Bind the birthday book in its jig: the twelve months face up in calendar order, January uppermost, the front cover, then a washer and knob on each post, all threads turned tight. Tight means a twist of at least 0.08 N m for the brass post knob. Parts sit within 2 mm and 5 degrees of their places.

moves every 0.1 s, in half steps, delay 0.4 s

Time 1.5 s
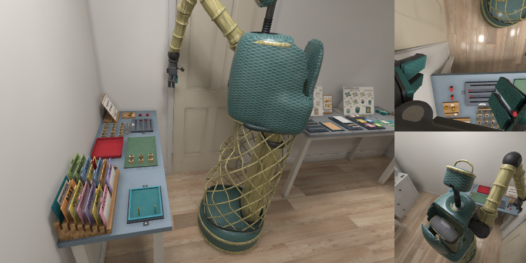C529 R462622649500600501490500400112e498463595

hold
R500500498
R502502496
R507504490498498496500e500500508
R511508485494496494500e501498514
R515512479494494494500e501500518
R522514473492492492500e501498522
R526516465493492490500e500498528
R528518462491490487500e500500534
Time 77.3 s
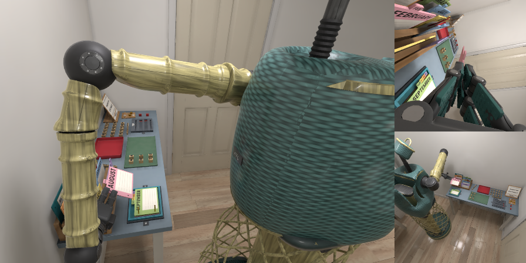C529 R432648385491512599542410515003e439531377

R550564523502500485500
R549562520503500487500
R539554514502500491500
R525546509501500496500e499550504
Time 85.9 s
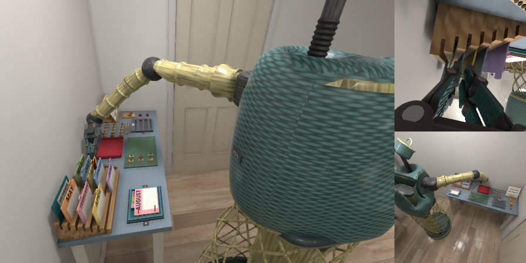C529 R378663464526537411597488523008e452560506

R501500504
hold
hold
R503502489
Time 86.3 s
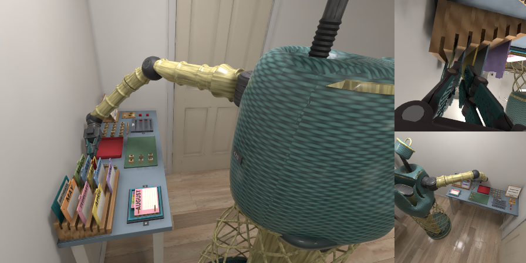C529 R378662463526537411597488523008e452559507

R506506478
R507510473
R507510473
R508510477
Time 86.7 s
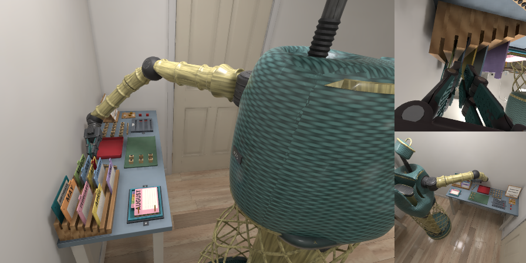C529 R378663464526537411597488523008e452560507

R507508479
R506504484
R503500487
hold
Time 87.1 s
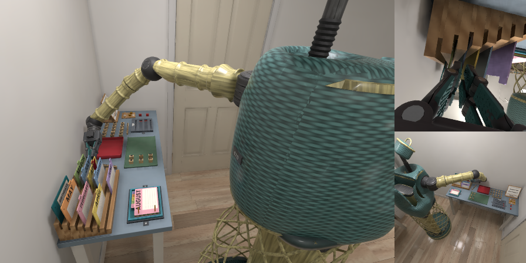C529 R380665458526537411597488523008e452560506

hold
R502500499500500500492
hold
hold
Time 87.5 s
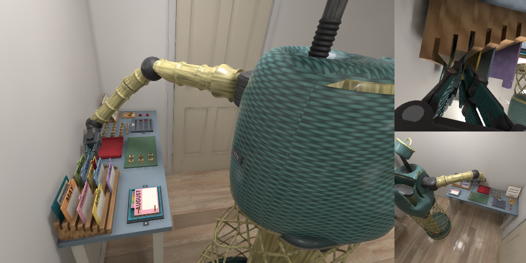C529 R381666455526537411597488523008e452560506

hold
hold
hold
R502498499
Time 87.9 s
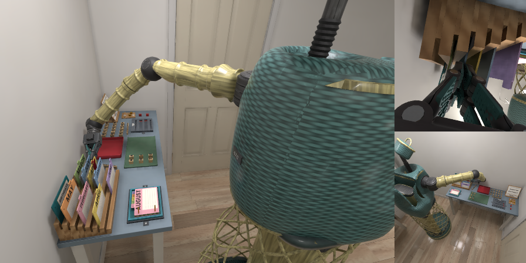C529 R381666455526537411597488523003e452560506

hold
R501500502
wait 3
R502492499
R502484499501500502500
R500468500501500504500
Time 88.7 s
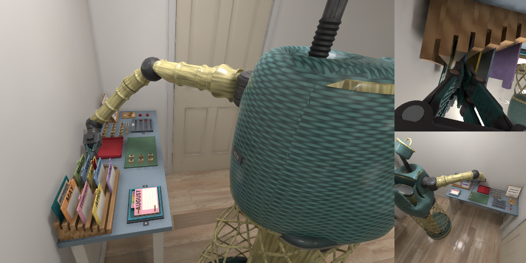C529 R381666456526537411597488523002e452560506

R499454496500500506500
R503442497497500511500
R508434500495500518500
R511424503494500522500e537448544
R511418501494500522500e541448543
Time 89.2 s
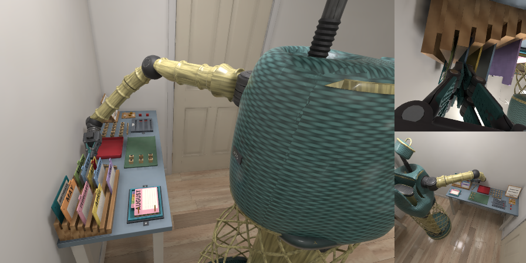C529 R380663456525538411597490523002e453557507

R508414498496500516500e542450538
R509416495498500507500e538456533
R518436491502500491500e527466522
R532466489508500475500e515470508
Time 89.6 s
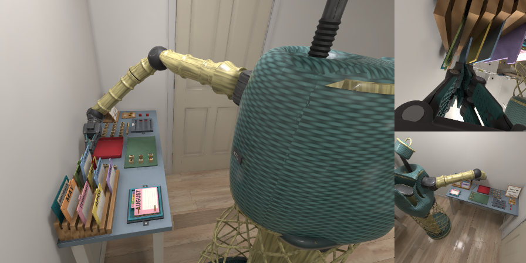C529 R382649456520538410597503523002e460547516

R550498484513502457500e500470494
R561520481517504441500e483472478
R568532477517504435500
R568534475519504434500
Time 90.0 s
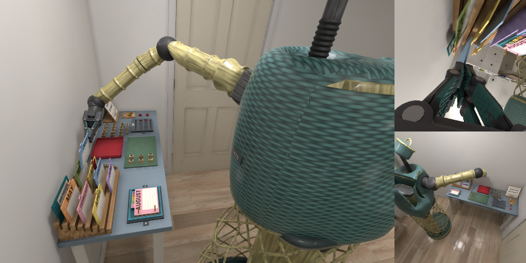C529 R384632455518538409597507522002e468537523

R568536477521504434500
R570536476519504434500
R570534474519504434500
R568534477519504434500
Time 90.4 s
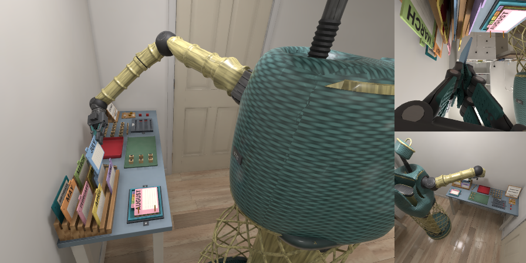C529 R397635452530538413593467517002e466531520

R568534477519504434500e456508448
R568536477518504439500
R566540477515502448500
R565544480511502459500
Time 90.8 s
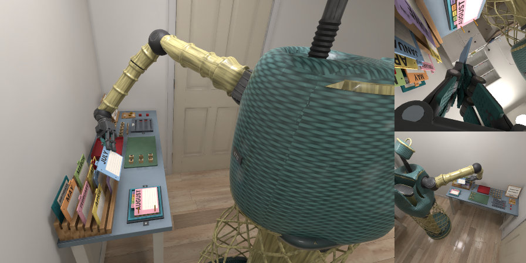C529 R412643447545532417565425506002e459530512

R565548480508502471500
R563552480507500479500
R561554479504500486500
R559554479503500489500
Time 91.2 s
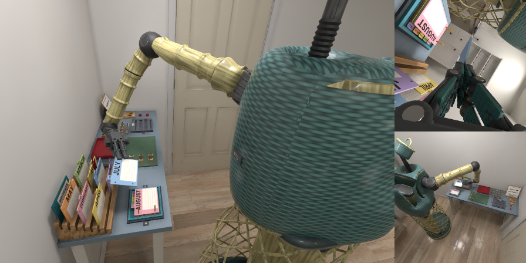C529 R426651442554521418525404493002e451533502

R546550485502500491500
R531542491503500495500
R515530496
R506520498
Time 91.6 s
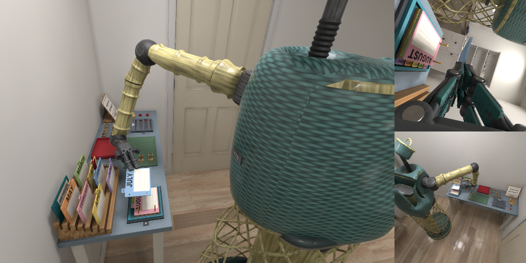C529 R440663437557515419508401488002e447541499

R500508500500500500500
R499502498
hold
hold
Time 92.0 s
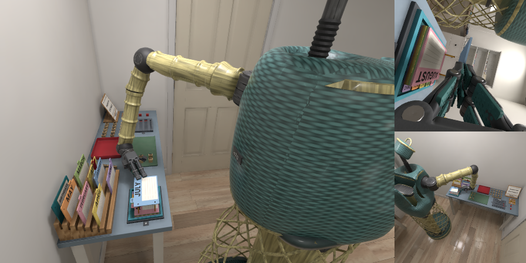C529 R448672435557513419503401486002e446549497

R499500498
R499502498
R499508498
R501512498e496508493
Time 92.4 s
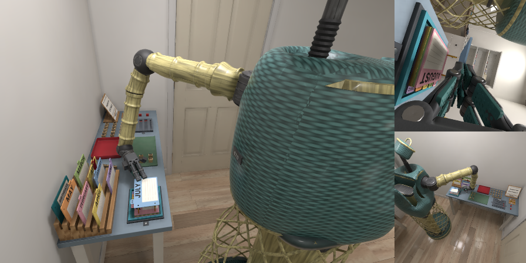C529 R447674435557513419503401486002e445550497

R502514499e493514491
R500514500
R499510498
R499506498
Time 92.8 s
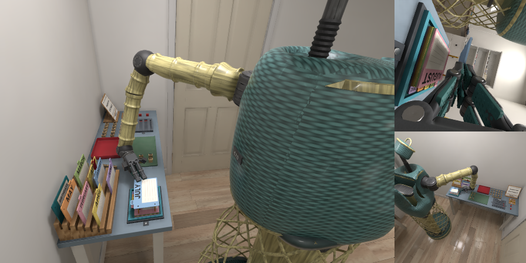C529 R447675435558513419503401486002e445551496

hold
hold
R502498499
hold
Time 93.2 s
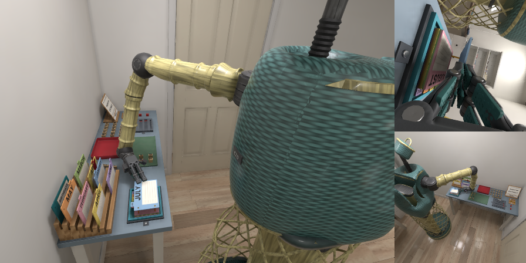C529 R447678435557513419503401486002e444554495

hold
R501504498502500499500
R501508498504500501500
R501512498507500502500
R501514498509500502500
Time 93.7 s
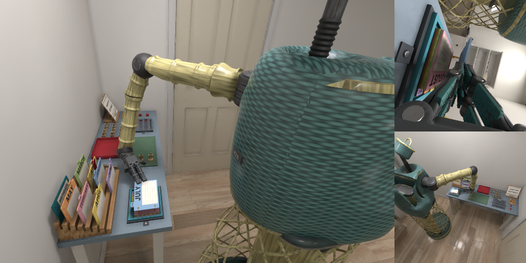C529 R447678435557513419503401486002e444554495

R501512498507500502500
R499508498504500501510
R499502498502500501503
hold
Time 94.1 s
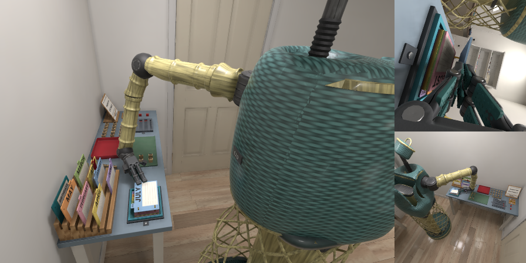C529 R447680435557516420504401483002e444554494

hold
hold
hold
hold
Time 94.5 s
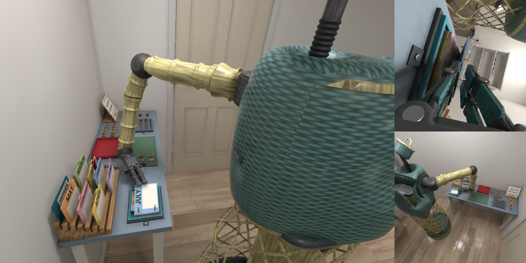C529 R447682435557519420505402480016e443554493

hold
R497498503
R493496510
R487494520
R479492531499500502500
R467490547496498514500
R459488561491496525500
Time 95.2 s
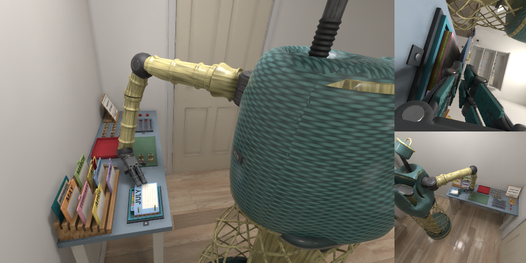C529 R447681435557519420505402480008e443554493

R452486572487496535500e525488539
R449484577485496542500e528488542
R445482580483496544500
R445482580484494546500
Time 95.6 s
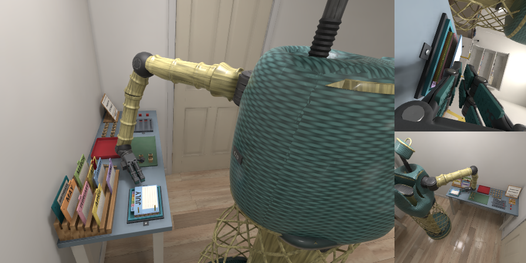C529 R442680442557521420509402481008e445553496

R447484571484494546500
R447486563484496548500
R446488546483496550500
R447490525480494553500
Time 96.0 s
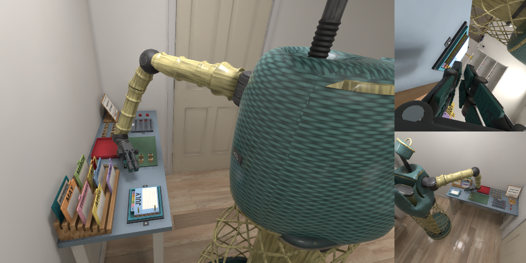C529 R431676459552528419538408493008e451551506

R447494502479494558500
R448496485479494560500
R450496479479494558500
R456498477480496553500
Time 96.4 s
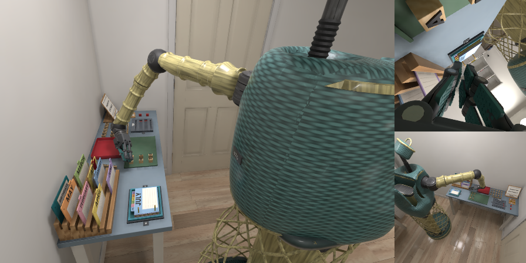C529 R419673473544535417569428506008e459552515

R468498482487498541500
R480498487492500525500
R489498491496500514500
hold
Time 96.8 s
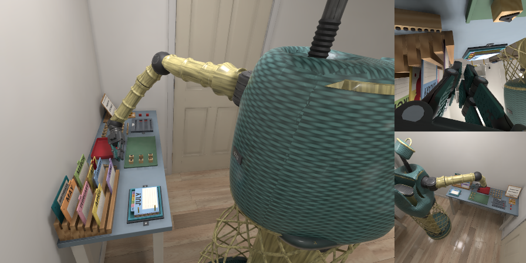C529 R407673472533538413592466520008e462556519

hold
hold
R504502491
R505506482
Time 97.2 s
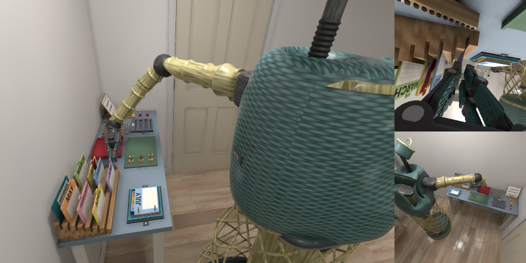C529 R402673469526537411597488523008e464558520

R507508473
R508510471
R509510475
R509508479
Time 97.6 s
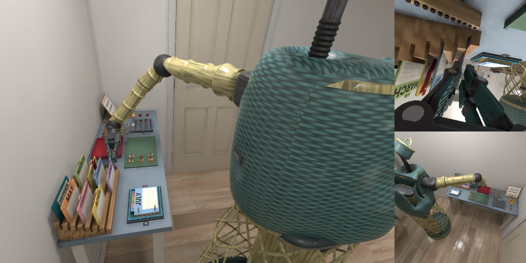C529 R402673468526537411597489523008e464558520

R506506484
R503502489
R502500493
hold
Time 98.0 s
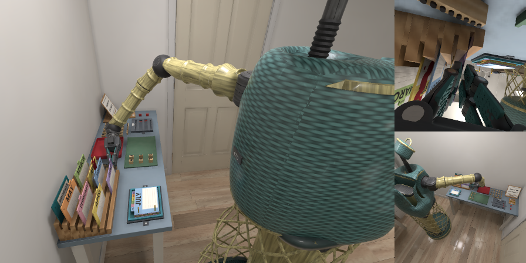C529 R404675463526537411597488523008e463559519

hold
R500498500500500500492
hold
hold
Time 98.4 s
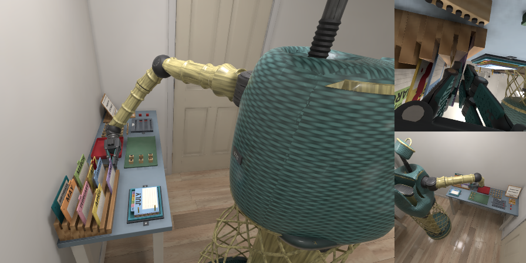C529 R404676461526537411597488523008e463559519

hold
hold
hold
R499486498
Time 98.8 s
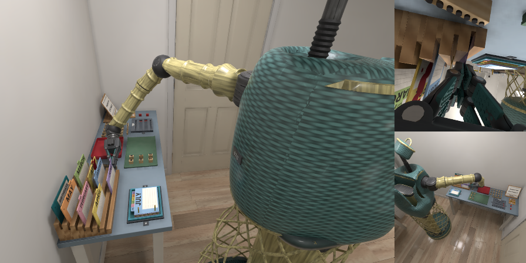C529 R404676461526537411597488523002e463559519

R497470497
R495442497
R493420496e517448516
R490406494
R490402494499498498500
R492404494
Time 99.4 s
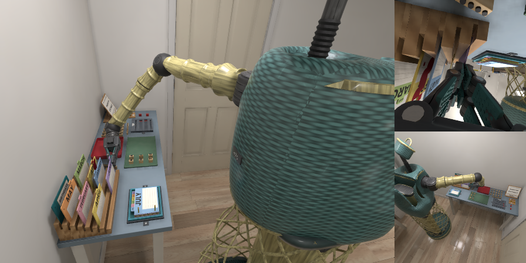C529 R403672461525538411597488523002e463557520

R494410493500500494500
R504432491505502482500
R518458483508502471500
R532488472512502455500
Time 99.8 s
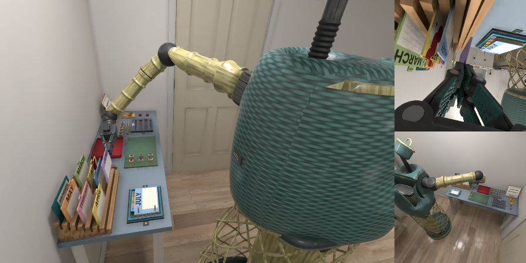C529 R401652460525538411597488523002e469545525

R545512469517504443500
R551522467520504436500
R553524467519504434500
R552526465521504434500e446492442
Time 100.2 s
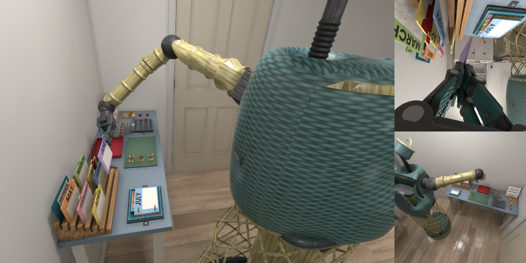C529 R403639457530538412594471520002e472535527

R552528465522504436500e448496442
R552528463520504436500e451506443
R550528465519504441500
R554532470517504450500
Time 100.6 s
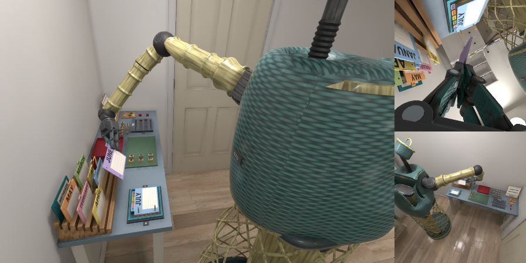C529 R414644450544532416570429509002e464532518

R556540472513504459500
R559546475508502469500
R561550479505500480500
R561554481504500486500
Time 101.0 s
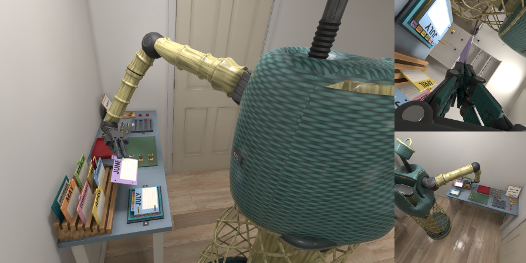C529 R425651443554522418530405494002e454533506

R559554481503500489500
R546550485504500491500
R530542489
R513530496501500498500
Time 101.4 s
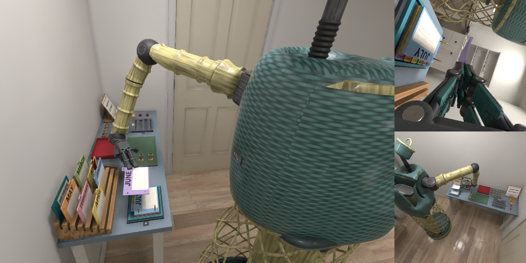C529 R439661438557515419509401488002e449540501

R504520499
Re496506495
R501502498
hold
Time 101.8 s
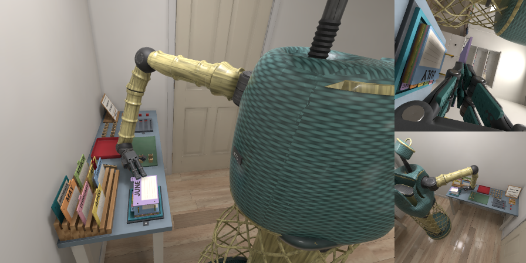C529 R447672435557513419503401487002e447548499

hold
R499500498
R499502498
R499506498
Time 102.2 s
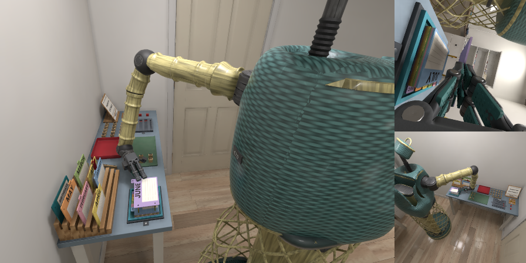C529 R447674435557513419503401486002e446551498

R499512498
R501514498
R502514499
R500512500
hold
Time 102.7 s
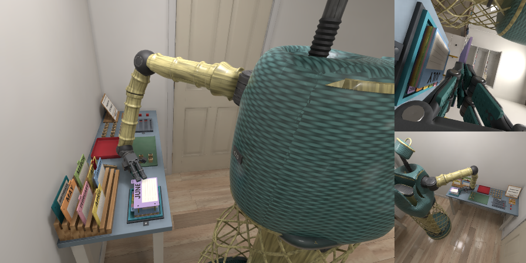C529 R447674435557513419503401486002e446552497

R501502498
hold
hold
hold
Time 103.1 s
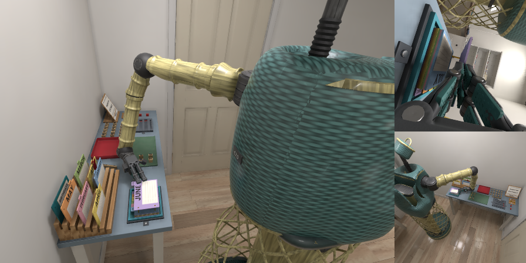C529 R447678435557513419503401486002e445555496

R500502500502500501500
R501506498504500501500
R501508498506500500500
R501510498509500502500
R501510498507500502500
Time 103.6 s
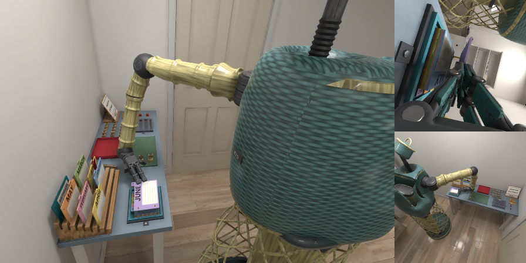C529 R447678435557513419503401486002e445555496

R501506498505500503510
R499502498502500501503
hold
hold
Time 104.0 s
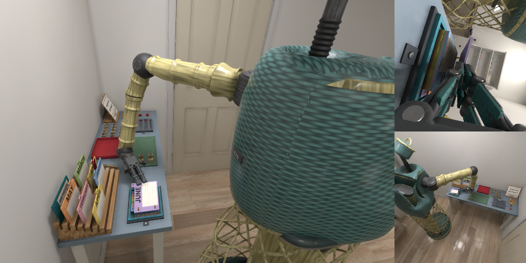C529 R447680435557517420504402482002e444554495

hold
R502498499
hold
hold
